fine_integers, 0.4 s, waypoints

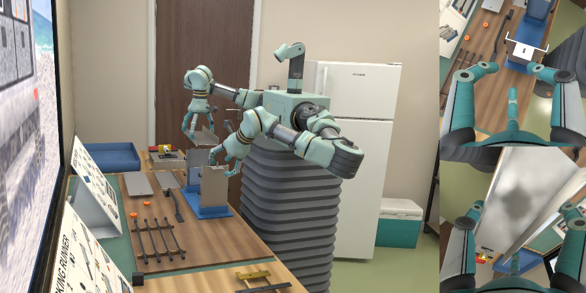R 403 -123 283, 1 -4 -100, 100 0 1, 133, tips 0 -61 154, 66 46 144, -67 47 144. L 403 219 240, 22 -62 -75, -69 -64 33, 56, tips 0 36 146, 31 -18 146, -31 -18 147. Base. Camera 831 1426 611, -31 -92 -23, -95 31 4
40328,-12261,28305,22005,21957,-351,13272,0,-6081,15361,6645,4634,14391,-6656,4663,14419,40347,21893,24017,23658,-8784,6024,5628,0,3648,14635,3101,-1802,14636,-3122,-1806,14652,0,0,0

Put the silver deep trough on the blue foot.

40674,316,27144,21929,21907,-329,11753,0,-3726,15455,6519,3532,14610,-6526,3550,14651,40351,21976,24035,23635,-8793,6045,5666,0,3655,14607,3110,-1821,14647,-3149,-1835,14659,-3,-15,-3
